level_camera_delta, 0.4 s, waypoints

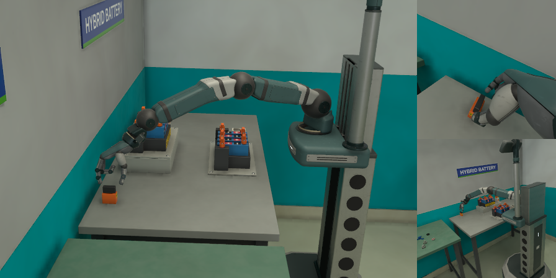R -308 720 1520, -1 94 -35, -100 0 4, 36, tips 15 11 124, 15 82 125, 6 43 74. Base. Camera 798, 1 35 94, 100 -3 0

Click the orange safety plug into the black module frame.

R495525497500500500492t500506500i500495500m500500500
